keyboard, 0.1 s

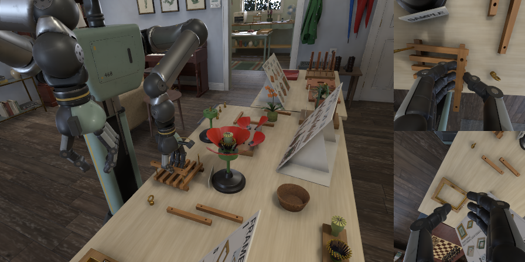R -247 289 416, 0 100 0, 97 0 23, 31, tips 0 -25 145, 23 23 147, 0 23 147, -23 23 147. L -123 512 678, 2 100 2, -47 3 -88, 10, tips 0 15 144, 23 -12 146, 0 -12 146, -23 -13 147. Base. Camera 607, -3 48 88, 100 7 0

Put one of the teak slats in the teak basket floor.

L> f7 x10
